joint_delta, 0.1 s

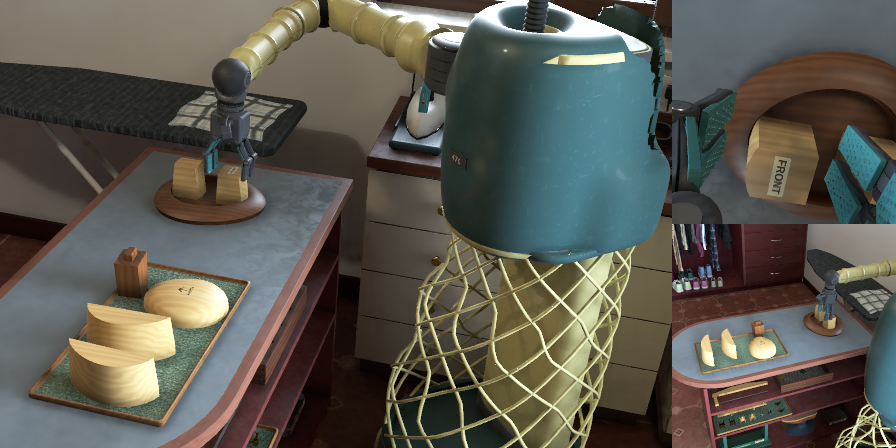R joints 91 86 82 127 85 82 -1, 532 -446 922, 4 2 -100, 68 -74 1, 82. Torso joints 657. Base. Camera 1285 1392 1917, -43 -75 -50, -88 47 5

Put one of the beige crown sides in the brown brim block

R509448499493495476611497 B500500500
